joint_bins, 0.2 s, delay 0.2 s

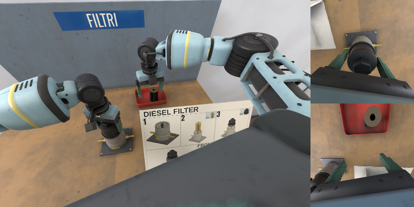R joints 112 30 -101 85 -82 84 -127, 531 -163 180, 0 1 -100, 2 -100 -1, 100. L joints 101 23 -92 101 87 -88 -132, 432 59 136, -1 1 -100, 51 86 0, 84. Torso joints 493. Base. Head -21 47. Camera 121 -29 557, 64 -25 -73, -36 -93 0

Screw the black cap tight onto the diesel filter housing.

128 128 128 128 128 128 128 231 128 128 128 129 128 129 210 194 128 128 128 128 128 128
